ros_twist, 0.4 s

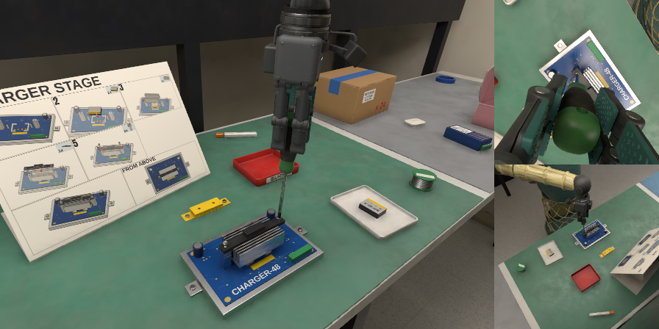R 720 -75 236, 1 1 -100, -76 65 0, 31. Base. Camera 341 163 440, 79 -34 -51, -38 -92 3

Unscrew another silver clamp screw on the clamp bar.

twist: {linear: {x: 0.010, y: 0.001, z: 0.000}, angular: {x: -0.01, y: -0.01, z: 2.09}}
gripper: {position: 0.000}
cmd_vel: {linear: {x: 0.000, y: 0.000}, angular: {z: 0.000}}
